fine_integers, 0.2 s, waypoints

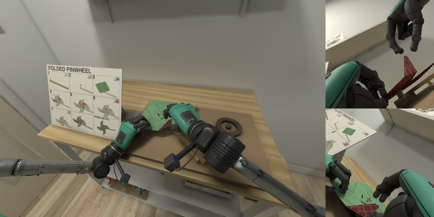R 497 110 120, 47 41 -78, 59 52 62, 22, tips 15 28 125, 24 66 126, 6 65 126, -10 40 66, -21 39 59. L 511 215 61, 87 -36 -34, -29 18 -94, 0, tips 15 -37 124, 22 -48 118, 5 -48 115, -10 -40 66, -22 -39 59. Base. Head 17 26. Camera 197 27 439, 72 26 -64, 28 -96 -7
49702,11042,12019,11227,24932,8660,2226,1496,2822,12455,2372,6555,12574,646,6541,12577,-989,3981,6581,-2148,3920,5904,51147,21485,6132,-11356,18096,-12267,0,1541,-3699,12429,2202,-4825,11804,496,-4772,11466,-962,-3988,6600,-2156,-3856,5924,0,0,0,2974,4539

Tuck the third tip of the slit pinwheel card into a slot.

49432,10847,11911,11052,24505,9336,2254,1498,2735,12432,2421,6577,12569,643,6545,12574,-980,3986,6502,-2148,3902,5989,51162,21494,6081,-11377,18126,-12231,43,1614,-4967,11998,2092,-4439,11616,499,-4333,11232,-967,-4028,6550,-2107,-3857,5882,-21,3,-1,2966,4541
